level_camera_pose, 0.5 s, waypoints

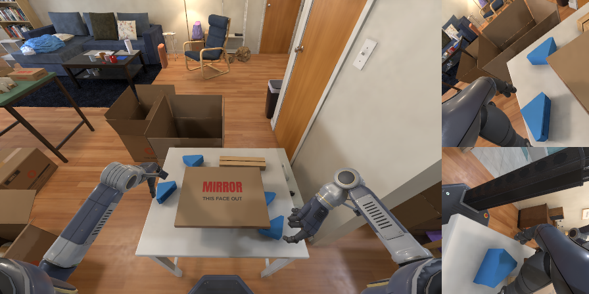R 252 611 210, -44 87 23, -46 0 -89, 96, tips 15 -9 124, 23 102 126, 6 103 126, -10 40 66, -21 39 60. L -263 584 365, 0 100 -1, 6 -1 -100, 96, tips 15 9 124, 24 -103 125, 6 -103 125, -10 -40 66, -21 -39 60. Base. Head 0 46. Camera 708, 0 72 70, 100 0 0
R563653303456587523454500411096t500500500i500500500m500500500r500500500l500500500 L434646341500600499506499400096t500500500i500500500m500500500r500500500l500500500 B500500500 E500500

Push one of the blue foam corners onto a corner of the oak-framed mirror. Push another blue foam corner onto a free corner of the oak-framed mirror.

Rr500500499 L432647342500600500506500400096l501501499
